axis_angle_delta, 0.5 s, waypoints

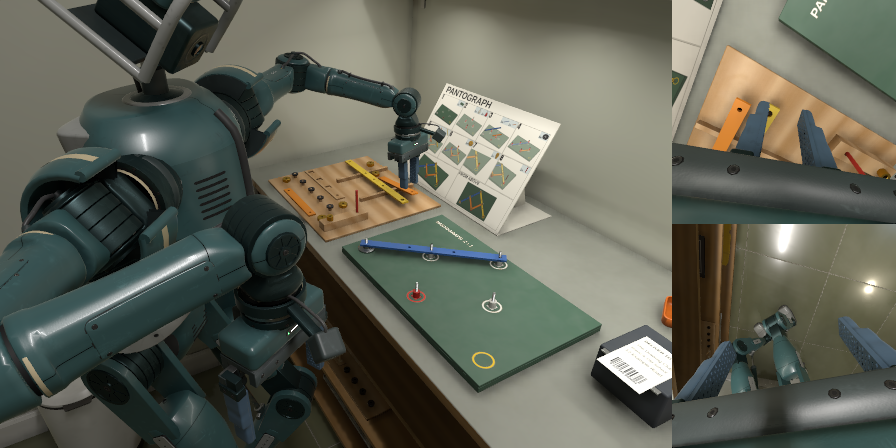R 311 -313 231, -1 0 -100, -38 -92 0, 110. L 379 513 97, 8 -5 -100, -53 -85 0, 32. Base. Camera 466 -663 676, -20 83 -52, 97 22 -3

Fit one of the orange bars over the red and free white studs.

right position: 0.0 0.0 0.0
left position: -4.6 11.7 -2.0; rotation: -0.05 -0.13 -0.99 16.5
base: 0.0 0.0 0.0
